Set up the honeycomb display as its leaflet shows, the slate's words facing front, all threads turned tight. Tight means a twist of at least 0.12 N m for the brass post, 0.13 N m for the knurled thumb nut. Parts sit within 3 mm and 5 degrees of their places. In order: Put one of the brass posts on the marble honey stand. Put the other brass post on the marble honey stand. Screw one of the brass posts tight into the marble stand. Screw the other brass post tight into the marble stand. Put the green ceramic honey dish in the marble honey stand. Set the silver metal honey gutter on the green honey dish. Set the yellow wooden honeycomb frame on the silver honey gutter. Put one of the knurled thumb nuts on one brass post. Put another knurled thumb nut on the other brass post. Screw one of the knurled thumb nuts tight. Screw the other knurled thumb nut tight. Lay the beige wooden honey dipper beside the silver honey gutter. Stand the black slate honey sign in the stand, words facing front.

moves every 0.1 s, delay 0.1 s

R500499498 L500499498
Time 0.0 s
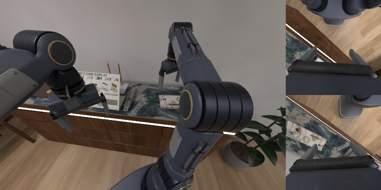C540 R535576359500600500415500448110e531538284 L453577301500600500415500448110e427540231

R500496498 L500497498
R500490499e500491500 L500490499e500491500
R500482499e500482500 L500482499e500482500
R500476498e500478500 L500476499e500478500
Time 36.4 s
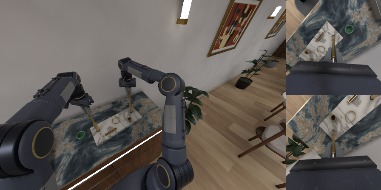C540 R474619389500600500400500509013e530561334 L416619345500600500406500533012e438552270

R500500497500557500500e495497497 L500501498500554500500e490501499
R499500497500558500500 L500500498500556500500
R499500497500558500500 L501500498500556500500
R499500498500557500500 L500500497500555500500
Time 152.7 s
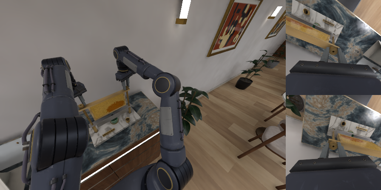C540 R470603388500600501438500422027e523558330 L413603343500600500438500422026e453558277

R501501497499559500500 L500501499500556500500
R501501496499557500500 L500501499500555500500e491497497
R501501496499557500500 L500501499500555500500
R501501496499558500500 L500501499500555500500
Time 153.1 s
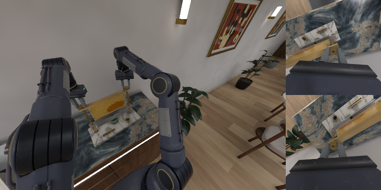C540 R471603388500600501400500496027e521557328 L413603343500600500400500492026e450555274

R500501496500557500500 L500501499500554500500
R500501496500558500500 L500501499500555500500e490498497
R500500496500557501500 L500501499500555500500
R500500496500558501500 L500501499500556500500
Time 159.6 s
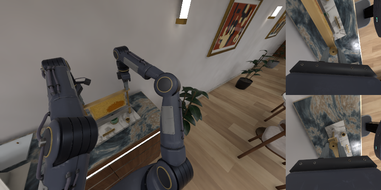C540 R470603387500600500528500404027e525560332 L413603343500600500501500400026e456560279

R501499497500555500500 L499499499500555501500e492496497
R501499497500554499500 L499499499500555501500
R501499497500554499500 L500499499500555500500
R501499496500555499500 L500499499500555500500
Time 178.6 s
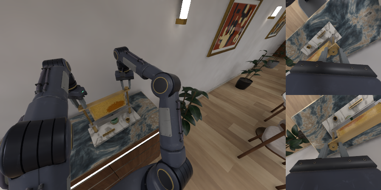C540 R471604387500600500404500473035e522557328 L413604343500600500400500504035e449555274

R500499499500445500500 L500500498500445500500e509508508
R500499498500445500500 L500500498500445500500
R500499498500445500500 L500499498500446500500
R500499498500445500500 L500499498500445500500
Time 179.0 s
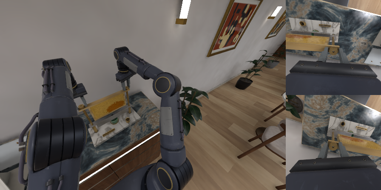C540 R471604387500600500452500412035e524558330 L413604343500600500427500431035e453558276

R500500499501445500500 L500500499500445500500e508509509
R500500499501445500500 L500500499500444500500
R500499498500446499500e502508508 L500500499500446501500
R500499498500444499500 L499499498500445501500
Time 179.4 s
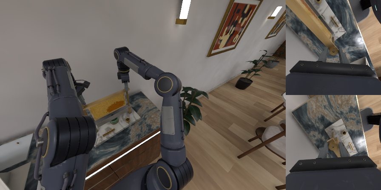C540 R471604387500600500530500404035e525560332 L413604343500600500499500400035e456561279

R500499499500445500500 L500499498501445500500e506510508
R500499498500446500500 L500499498501446500500
R500499498500449500500 L500500498500449500500
R499499498500467500500 L500500498500467500500
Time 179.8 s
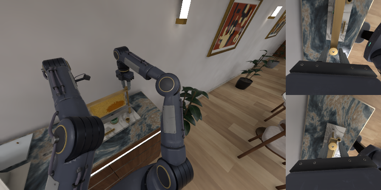C540 R471604387500600500590500456035e527562334 L413604343500600500572500430035e459564282

R499499499500488500500
hold
hold
R500500498500500500479 L499499499500500500479
hold
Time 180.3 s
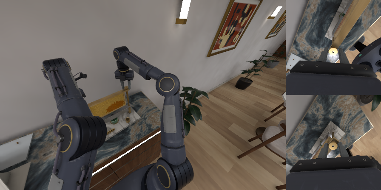C540 R471604387500600500599500484035e527563335 L413604343500600500589500454035e460565283

R500499498
L500499498
hold
hold
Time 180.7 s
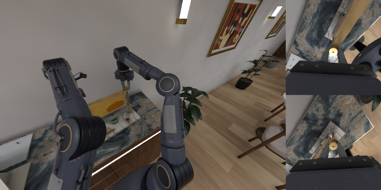C540 R471604387500600500599500484027e527563335 L413604343500600499589500454027e460565283

R500499498500504500500
R500499498500523500500
R500499498501543500500 L500499498501504500500
R501499498501553500500 L500499498501523500500
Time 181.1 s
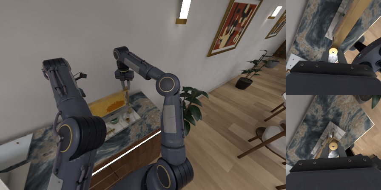C540 R471604387500600500596500471027e527562335 L413604343500600499589500454026e460565283

R501499498500555500500 L500499498500545500500e495495497
R501499498500554500500 L500499498500555500500
R501499498500555500500 L500499498500557500500
R501499497500555500500 L499499498500557500500e492494496
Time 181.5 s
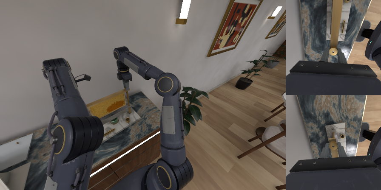C540 R471604387500600500547500412027e525560332 L413604343500600500552500415026e459563281

R501499497500554500500 L499499498500557500500
R501499497500555499500 L500499498500558500500
R501499497500554499500e496499498 L499499499500557500500e489495496
R501499497500556499500 L499499499500558500500
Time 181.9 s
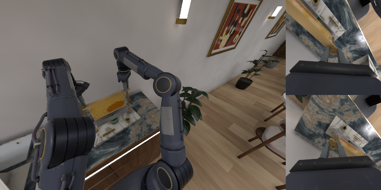C540 R470604387500600500470500405027e524558330 L413604343500600500472500404026e456559277

R501499496500554500500 L500499499500557500500
R501499496500555500500 L500499499500558500500e489496497
R501499496499556499500 L500499499500558500500
R501499496499556500500 L500499499500558500500
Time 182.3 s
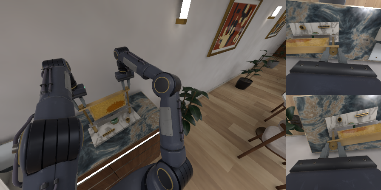C540 R471604387499600501410500456027e523557329 L413604343500600500409500458026e452556275

R500499496499555500500 L500499499500558500500
R500499496499554500500 L500499499500557500500e490498498
R500499496499554500500 L500499499500557500500
R500499496499555500500 L500499499500558500500
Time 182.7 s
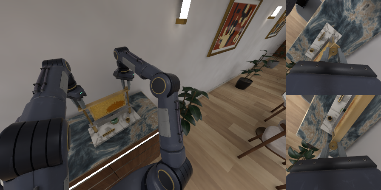C540 R471604387500600501406500535027e520556327 L413604343500600500408500540026e447554272

R500499496500554500500 L501499499500557500500
R500499496500554500500 L501499499500557500500e490499498
R500499496500555500500 L501499499500558500500
R500499497500555500500e495500499 L501499499500558500500
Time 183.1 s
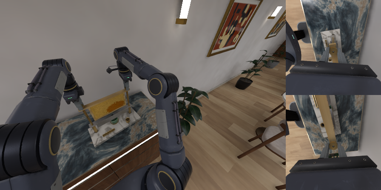C540 R471604387500600500460500592027e518555324 L413604343500600500470500595026e442552270

R501499497500553500500 L500499498500556500500
R501499497500539500500 L500499498500540500500
R500499497500521500500 L500499499500520500500
R500499497499509500500 L500499499500509500500
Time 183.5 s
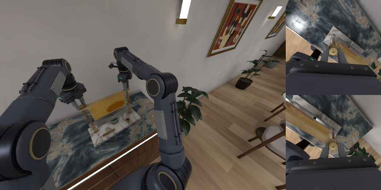C540 R471604387500600501527499596027e516554323 L413604343500600500540500592027e438551268

hold
hold
R500499497500500500515 L501499498500501500515
hold
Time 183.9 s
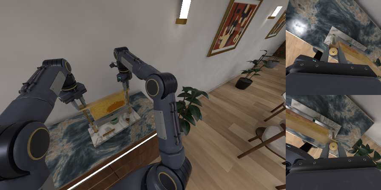C540 R471604387500600500534500594027e516554323 L413604343500600500546501589027e438552268

hold
hold
hold
L499500499
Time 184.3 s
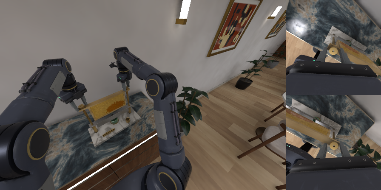C540 R471604387500600500534500594042e516554323 L413604343500600500546500589042e438551268

R500498499 L499498499
R501489497 L500489498501497500500
R503480494 L499480496501491500500
R508474486 L496478490500477500500e503499499
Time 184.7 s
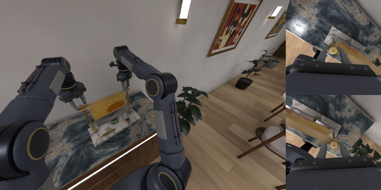C540 R471601386500600500534500594042e516554323 L413601343500600500544500590042e437551268

R512474479 L492482483500463500500e505496495
R513478478 L489486475500455500500e505492487
R510485483 L485490469500453500500e504489481
R505493491 L482494466500454500500e504488478
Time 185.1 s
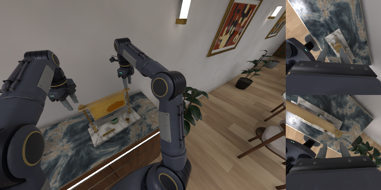C540 R475592380500600500534500594042e520550318 L410595337500600500499500600042e439549265

R501498496 L480497463500454500500e503488476
L478500460500453500500e503489475
L478501458500453500500e503490475
L477502457500453500500e503492477
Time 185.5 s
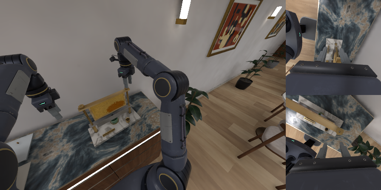C540 R476591378500600500534500594042e522549316 L400594320500600500429500570042e441544254

L476504456500453500500e502493479
L475505457500454500500e502495482
L475506458499454500500e502496485
L475507459499455500500e502497490
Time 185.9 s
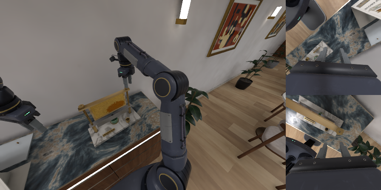C540 R476591378500600500534500594042e522549317 L390596302500600501400500508042e442540244

L477507463500458500500e503499495
L482506471500466500500
L487505479500476500500
L493502489499488500500
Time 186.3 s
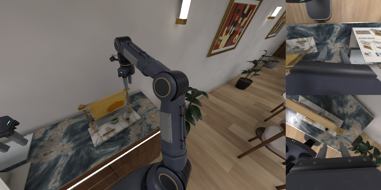C540 R476591378500600500534500594042e522549317 L381599288500600500412501453042e443539240

L498500496
L501500499500500501500
hold
L501499499500500500500
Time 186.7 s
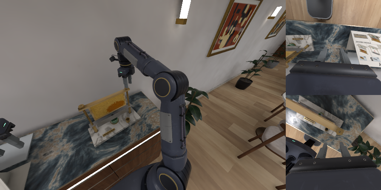C540 R476591378500600500534500594042e522549316 L379599286500600500415500448042e443539240

hold
hold
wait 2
R501499499
R502499500 L502499499
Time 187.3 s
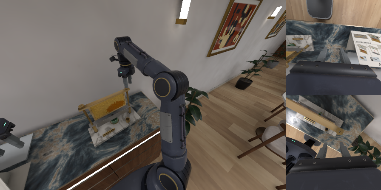C540 R476591378500600500534500594042e522549317 L379599287500600500415500448042e443540241

hold
hold
hold
hold
B500505501
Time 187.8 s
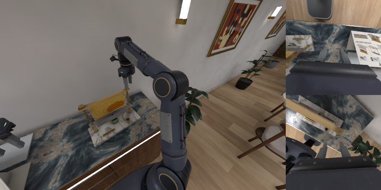C540 R477591378500600500534500594042e522549317 L380599287500600500415500448042e443539240

B501514504
B502524507
B502534510
B503542513
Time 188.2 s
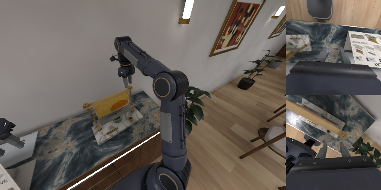C540 R476591378500600500534500594042e523549317 L379599286500600500415500448042e444539241

B503550516
B503557518
B504562519
B504566520
